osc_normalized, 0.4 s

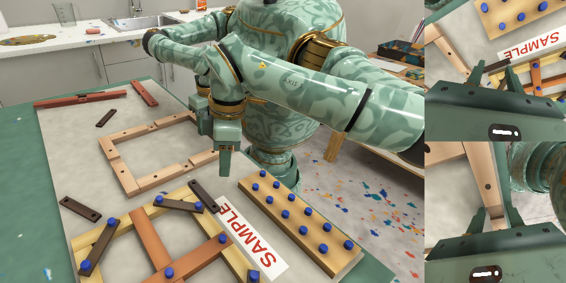R 319 68 22, -1 0 -100, -98 -22 1, 46. L 382 321 110, 0 0 -100, 40 92 0, 46. Base. Camera 555 671 454, -31 -74 -60, -93 37 1

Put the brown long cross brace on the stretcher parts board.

[0.099, -0.102, 0.321, 0.002, 0.002, 0.097, 0.25, 0.000, 0.000, 0.000, 0.000, 0.000, 0.000, 0.17, 0.000, 0.000, 0.000]
